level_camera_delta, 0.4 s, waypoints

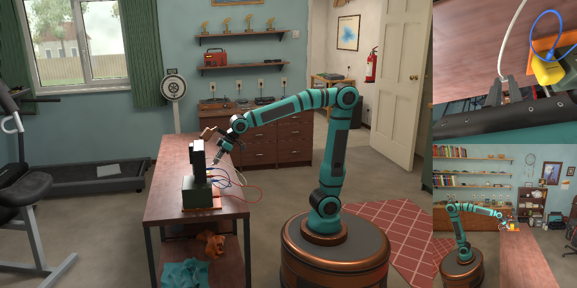R -37 626 1641, -56 83 -4, 7 0 -100, 16. Base. Camera 734, -2 31 95, 100 5 0

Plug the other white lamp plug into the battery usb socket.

R575501387498502529484 B500500500
